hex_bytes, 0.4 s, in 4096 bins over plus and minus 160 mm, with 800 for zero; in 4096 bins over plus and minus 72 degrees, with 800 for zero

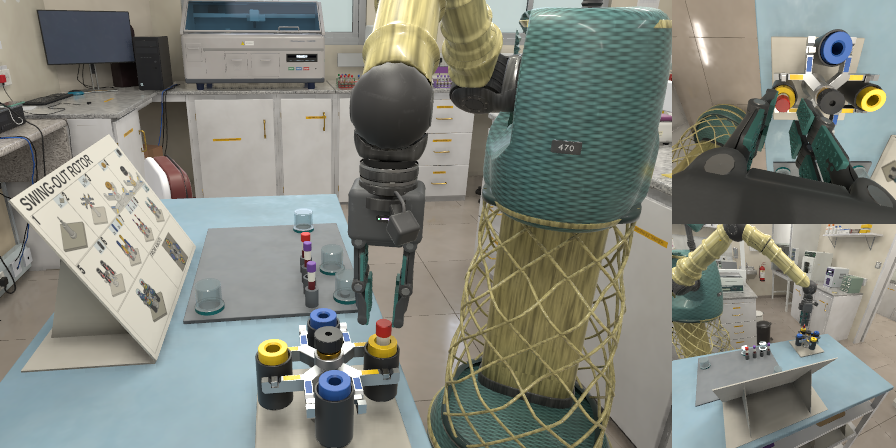R 57 308 523, 0 100 0, -99 0 16, 27. Camera 475, 0 37 93, 100 -1 0

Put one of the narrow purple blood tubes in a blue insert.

4849FB71E800800800AC6
